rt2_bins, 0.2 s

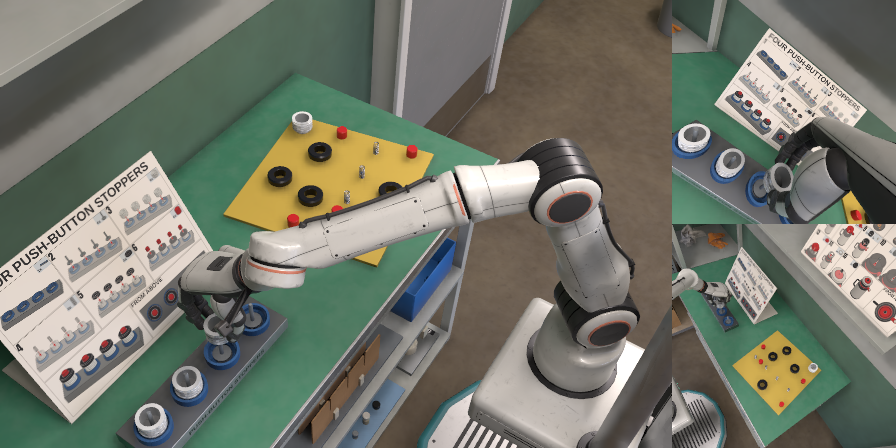R 598 394 130, 1 -1 -100, 100 0 1, 41, tips 22 34 177, 34 96 178, 9 97 178, -14 61 79, -31 59 72. Base. Camera 15 884 1201, 38 -56 -74, -83 -56 0

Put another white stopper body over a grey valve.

0 128 129 127 128 128 128 206 128 128 128 128 128 128 128 128 128 128 128 128 128 128 128 128 128 128
